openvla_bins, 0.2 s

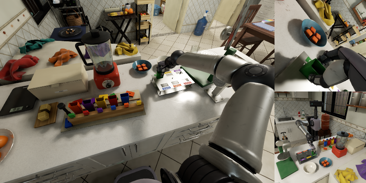R 151 -119 712, -1 63 78, -30 -74 60, 24, tips 13 20 104, 20 57 106, 5 57 105, -8 36 47. Base. Head -16 50. Camera 562, 0 -64 -77

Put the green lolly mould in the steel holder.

123 111 101 128 128 128 112 128 122 128 128 134 128 128 133 128 128 128 129 128 128 128 128 128
